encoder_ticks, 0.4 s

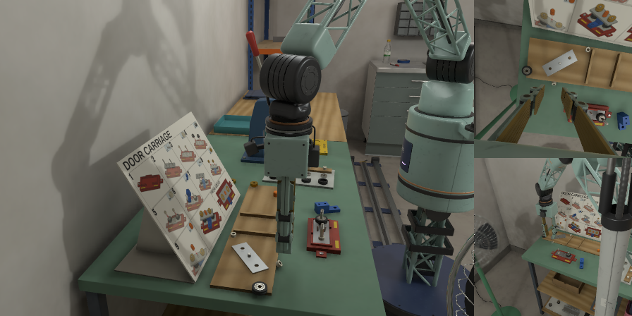R joints -56 54 79 0 48 56, 543 762 888, -1 -2 -100, 0 -100 2, 48. Torso joints 146. Base. Camera 505 1465 1338, 19 -91 -36, -98 -20 -1
1410,2666,2948,2047,2593,2684,48,146,0,0,2048

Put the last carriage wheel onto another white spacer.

1401,2747,2773,2048,2671,2692,48,146,0,0,2048
